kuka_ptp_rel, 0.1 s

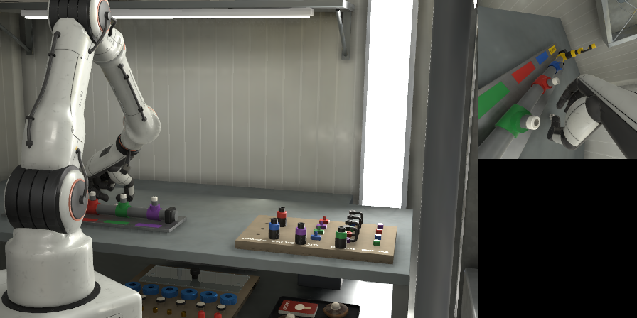R joints -35 21 112 58 44 -163, 487 450 27, 42 26 -87, -52 85 0, 9, tips 24 45 155, 25 89 157, 9 61 105, -14 57 94, -31 56 84. Torso joints 459. Base. Camera -445 -993 472, 69 70 -19, 71 -70 1

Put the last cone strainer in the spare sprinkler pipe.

PTP_REL {A1 0.03, A2 0.36, A3 -0.14, A4 0.27, A5 -0.06, A6 -0.32}
